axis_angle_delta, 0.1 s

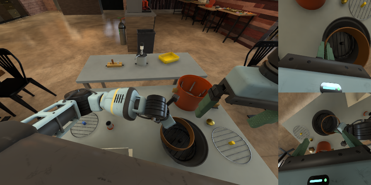R 325 -167 421, 0 0 -100, 0 100 0, 110. L 422 -89 171, 29 -41 -86, -82 -57 0, 5. Base. Head 12 49. Camera 182 16 627, 64 14 -76, 21 -98 0

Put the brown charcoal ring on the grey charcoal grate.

right position: 0.0 0.0 0.0; rotation: 0.83 -0.56 0.01 0.1
left position: -0.3 -3.3 -0.9; rotation: -0.96 0.29 -0.01 0.4; gripper: 0.0
base: 0.0 0.0 0.0
